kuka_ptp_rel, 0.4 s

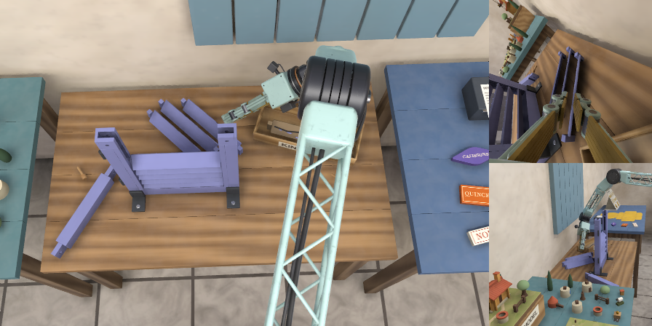R joints 24 78 69 52 71 97, 899 -120 80, 3 80 -60, 41 -56 -72, 16. Torso joints 209. Camera 215 -14 1428, 36 -8 -93, -22 -98 0

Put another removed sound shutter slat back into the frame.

PTP_REL {A1 -0.07, A2 -0.08, A3 0.07, A4 -0.09, A5 -0.33, A6 0.68}
